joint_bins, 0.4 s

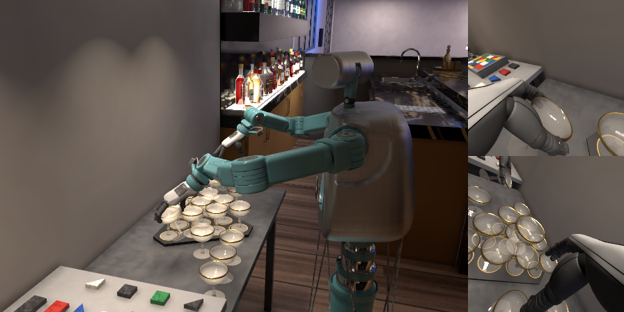R joints 69 43 -55 108 57 -75 25, 547 -159 233, 0 0 -100, 87 50 0, 96, tips 15 -9 124, 21 102 125, 4 103 126. L joints 92 43 -99 94 41 -73 131, 636 255 175, 34 -27 -90, -53 -84 5, 79, tips 15 -1 125, 21 -98 126, 4 -92 125. Torso joints 270. Base. Camera 81 1377 783, 27 -91 -31, -96 -28 1

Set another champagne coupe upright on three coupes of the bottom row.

128 128 128 128 128 128 128 255 128 128 128 128 128 128 128 128 128 118 154 140 156 89 158 163 171 128 128 128 128 128 128 128 128 128 128 128 128 128
